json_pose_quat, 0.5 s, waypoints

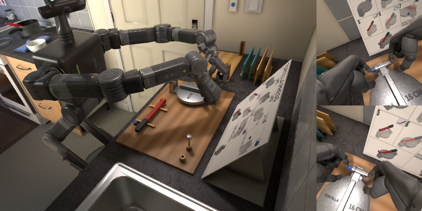R 643 73 65, -31 39 -86, 91 -14 -40, 17, tips 15 25 124, 15 69 126, 6 44 74, -10 41 66, -21 39 60. L 656 169 63, -15 -32 -93, -98 13 12, 15, tips 15 -25 124, 16 -68 125, 6 -44 74, -10 -40 66, -21 -39 59. Base. Camera 784 -688 657, -35 69 -63, 92 38 -9
{"right": {"position": [0.643, 0.073, 0.065], "rotation": [0.260, -0.756, -0.600, 0.002], "gripper": 0.017, "thumb": [0.015, 0.025, 0.124], "index": [0.015, 0.069, 0.126], "middle": [0.006, 0.044, 0.074], "ring": [-0.010, 0.041, 0.066], "little": [-0.021, 0.039, 0.060]}, "left": {"position": [0.656, 0.169, 0.063], "rotation": [0.168, 0.654, -0.734, 0.071], "gripper": 0.015, "thumb": [0.015, -0.025, 0.124], "index": [0.016, -0.068, 0.125], "middle": [0.006, -0.044, 0.074], "ring": [-0.010, -0.040, 0.066], "little": [-0.021, -0.039, 0.059]}, "base": [0.000, 0.000, 0.000]}

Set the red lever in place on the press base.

{"right": {"position": [0.641, 0.063, 0.066], "rotation": [0.262, -0.753, -0.603, 0.000], "gripper": 0.016, "thumb": [0.015, 0.024, 0.124], "index": [0.015, 0.068, 0.125], "middle": [0.006, 0.044, 0.075]}, "left": {"position": [0.656, 0.176, 0.063], "rotation": [0.170, 0.652, -0.736, 0.071], "gripper": 0.016, "thumb": [0.015, -0.026, 0.124], "index": [0.015, -0.068, 0.125]}}
